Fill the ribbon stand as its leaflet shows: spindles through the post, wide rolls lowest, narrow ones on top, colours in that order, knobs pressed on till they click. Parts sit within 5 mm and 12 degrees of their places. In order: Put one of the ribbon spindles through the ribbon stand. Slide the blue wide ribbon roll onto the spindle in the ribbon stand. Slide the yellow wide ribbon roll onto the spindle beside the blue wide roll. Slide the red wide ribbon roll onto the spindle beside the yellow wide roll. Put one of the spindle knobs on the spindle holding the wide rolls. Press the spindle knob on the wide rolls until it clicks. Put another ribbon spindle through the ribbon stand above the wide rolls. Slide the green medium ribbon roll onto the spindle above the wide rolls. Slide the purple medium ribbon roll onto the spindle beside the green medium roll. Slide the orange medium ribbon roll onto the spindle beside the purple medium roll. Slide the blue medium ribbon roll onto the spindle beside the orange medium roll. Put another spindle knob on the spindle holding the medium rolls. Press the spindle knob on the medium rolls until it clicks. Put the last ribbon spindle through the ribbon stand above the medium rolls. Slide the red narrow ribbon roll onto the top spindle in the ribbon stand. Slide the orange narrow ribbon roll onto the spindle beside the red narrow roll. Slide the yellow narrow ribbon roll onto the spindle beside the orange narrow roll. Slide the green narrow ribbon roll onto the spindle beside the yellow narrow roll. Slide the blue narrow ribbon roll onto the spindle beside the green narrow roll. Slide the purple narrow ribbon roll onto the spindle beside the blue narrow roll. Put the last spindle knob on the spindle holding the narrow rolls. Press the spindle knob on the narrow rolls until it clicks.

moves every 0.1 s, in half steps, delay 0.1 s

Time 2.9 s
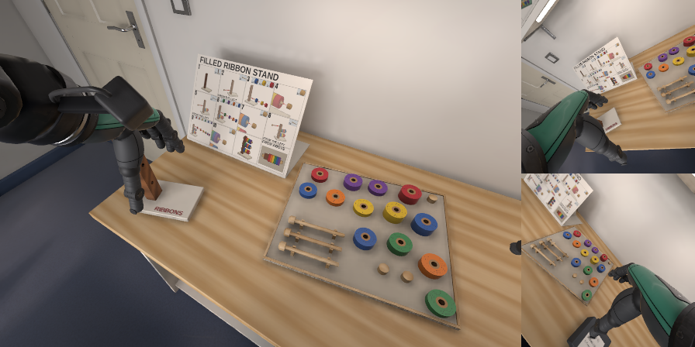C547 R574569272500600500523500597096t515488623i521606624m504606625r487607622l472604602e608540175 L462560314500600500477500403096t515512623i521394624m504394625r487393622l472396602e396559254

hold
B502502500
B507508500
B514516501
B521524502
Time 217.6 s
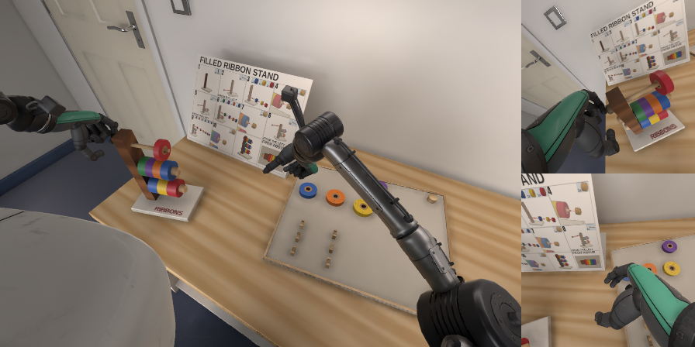C547 R513609363440579515570541559058t514510624i524583625m506583626r490540566l479539560e565590272 L406594368518598496475500403019t517476606i517429607m506456574r490460566l478461559e340570282

R586522500492498462500
R586522502492498462500
R584524500490498461500
R586524500492498460500 Li500500501
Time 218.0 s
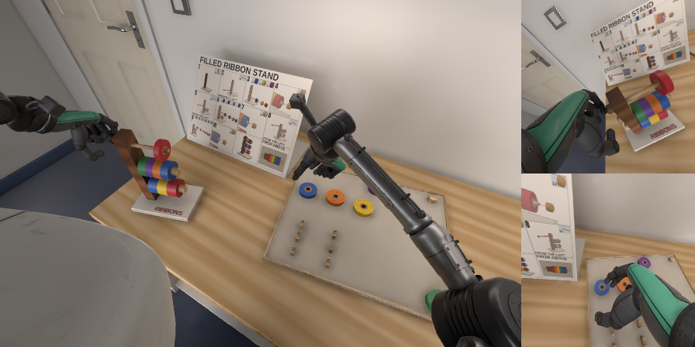C547 R531614363463593509577525558058t514510624i524583625m506583626r490540566l479539560e568586270 L406594368518598496475500403019t517476606i517429607m506456574r490460566l478461559e340570282

R580526500492498462500
R572528501492498464500
R554534501494498468500
R534540502495498472500
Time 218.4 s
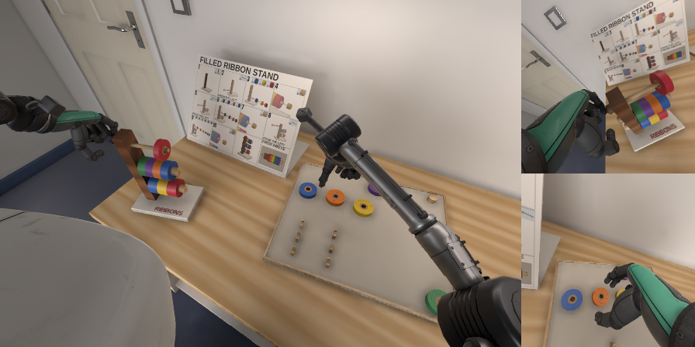C547 R547621363487599503581509558058t514510624i524583625m506583626r490540566l479539560e568586270 L406594368518598496475501403019t517476606i517429608m506456574r490460566l478461559e340570282

R516542501497498478500e496504504
R504536500497498484500
R500524500498500490500 Li500501499
hold
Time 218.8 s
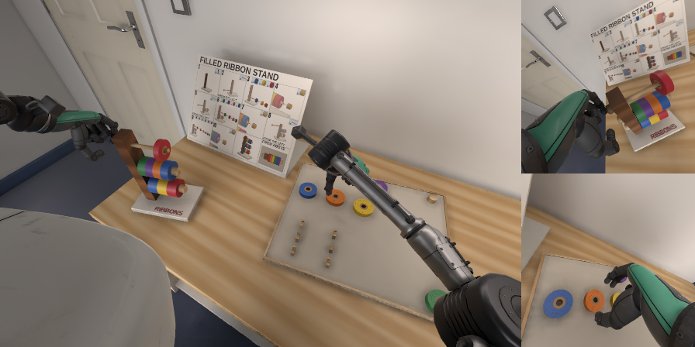C547 R549628363499600500581501559058t514510624i524583625m506583626r490540566l479539560e567587271 L406594368518598496475500403019t517476606i517430608m506456574r490460566l478461559e340570282

hold
R500500498
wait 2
Li500499500
hold
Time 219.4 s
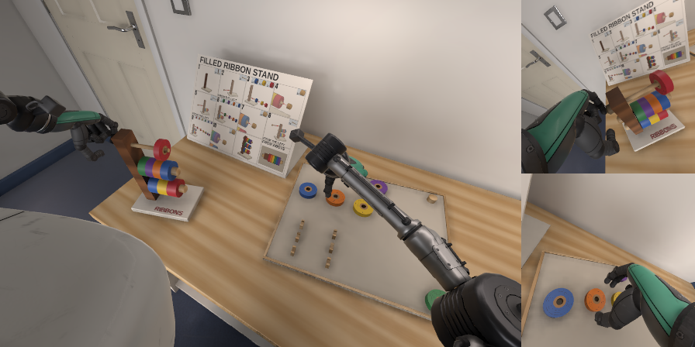C547 R549628363500600500581500559058t514510624i524583625m506583626r490540566l479539560e567587271 L406594368518598496475500403018t517476606i517430607m506456574r490460566l478461559e340570282

hold
hold
R502516502500498500500
R504532502 Li500500501
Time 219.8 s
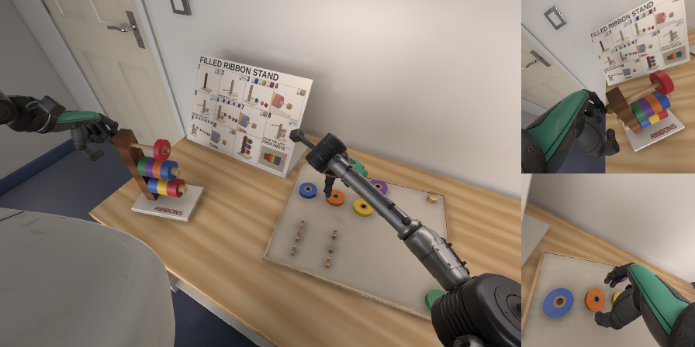C547 R549628363500600500581500559058t514510624i524583625m506583626r490540566l479539560e567587271 L406594368518598496475500403019t517476606i517429607m506456574r490460566l478461559e340570282

R504544502500498500500
R502542502500498500500
R500536500 Li500501500
R500524500
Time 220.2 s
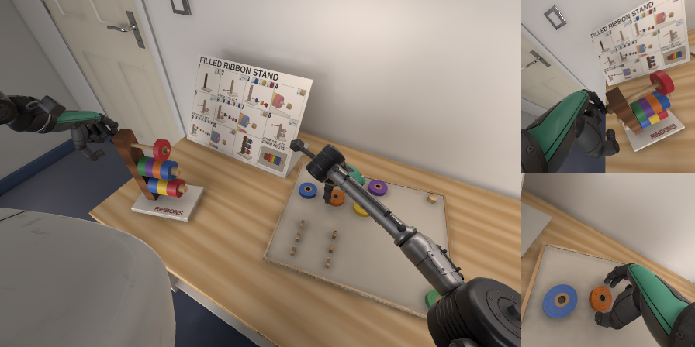C547 R550638363500600500580500560058t514510624i524583625m506583626r490540566l479539560e566591270 L406594368518598496475500403019t517476606i517429608m506456574r490460566l478461559e340570282

R500512498
hold
hold
Li500500499
R500500500
